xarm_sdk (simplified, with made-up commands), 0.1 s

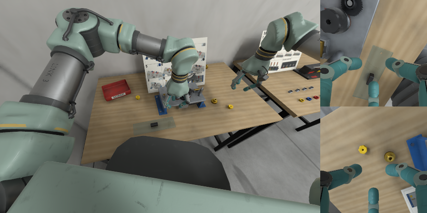R 557 -332 173, 0 0 -100, 59 81 0, 43, tips 0 -29 147, 26 15 146, -25 14 146. L 431 -16 135, 0 0 -100, -32 -95 0, 43, tips 0 29 146, 25 -15 147, -25 -15 146. Base. Camera 100 8 540, 60 8 -80, 14 -99 0
right.set_servo_cartesian([556.6, -332.1, 172.8, -179.9, -0.2, 144.1])
right.set_gripper_position(255)
right.move_thumb(0.0, -29.4, 146.7)
right.move_index(25.6, 14.9, 146.4)
right.move_middle(-25.1, 14.3, 146.2)
left.set_servo_cartesian([430.6, -16.5, 135.3, -179.8, 0.1, -18.6])
left.set_gripper_position(255)
left.move_thumb(0.0, 29.5, 146.1)
left.move_index(25.2, -14.7, 146.7)
left.move_middle(-25.3, -14.6, 146.5)
base.move(0.0, 0.0, 0.0)

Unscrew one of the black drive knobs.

right.set_gripper_position(256)
right.move_index(25.1, 14.2, 146.1)
right.move_middle(-24.9, 13.8, 145.8)
left.set_servo_cartesian([467.7, -28.8, 150.0, -179.8, 0.2, -54.1])
left.set_gripper_position(252)
left.move_thumb(0.0, 29.3, 146.1)
left.move_index(25.5, -14.8, 146.8)
left.move_middle(-25.4, -15.2, 146.0)
base.move(0.1, -0.1, 0.0)
